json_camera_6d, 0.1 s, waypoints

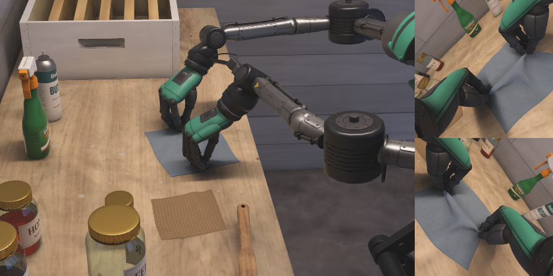R -64 -29 1532, -1 85 53, -79 32 -53, 0, tips 14 40 125, 20 52 126, 3 52 126, -12 47 122, -28 49 110. L -13 47 1409, -1 85 53, 100 -3 6, 0, tips 14 -40 125, 21 -52 126, 4 -51 125, -12 -47 122, -28 -49 109. Camera 1664, 2 -86 -52
{"right": {"position": [-0.064, -0.029, 1.532], "rotation": [0.614, 0.424, -0.666, -0.789, 0.316, -0.526], "gripper": 0.000, "thumb": [0.014, 0.040, 0.125], "index": [0.020, 0.052, 0.126], "middle": [0.003, 0.052, 0.126], "ring": [-0.012, 0.047, 0.122], "little": [-0.028, 0.049, 0.110]}, "left": {"position": [-0.013, 0.047, 1.409], "rotation": [-0.066, -0.525, 0.849, 0.998, -0.030, 0.059], "gripper": 0.000, "thumb": [0.014, -0.040, 0.125], "index": [0.021, -0.052, 0.126], "middle": [0.004, -0.051, 0.125], "ring": [-0.012, -0.047, 0.122], "little": [-0.028, -0.049, 0.109]}}

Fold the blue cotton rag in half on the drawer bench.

{"right": {"position": [-0.063, -0.055, 1.516], "rotation": [0.615, 0.420, -0.667, -0.789, 0.314, -0.529], "gripper": 0.000, "thumb": [0.018, 0.069, 0.112], "index": [0.019, 0.036, 0.120], "middle": [0.005, 0.044, 0.122], "ring": [-0.012, 0.047, 0.122], "little": [-0.028, 0.049, 0.110]}, "left": {"position": [-0.012, 0.021, 1.394], "rotation": [-0.059, -0.526, 0.849, 0.998, -0.022, 0.055], "gripper": 0.000, "thumb": [0.018, -0.069, 0.112], "index": [0.019, -0.034, 0.119], "middle": [0.005, -0.044, 0.121], "ring": [-0.012, -0.047, 0.122], "little": [-0.028, -0.049, 0.109]}}
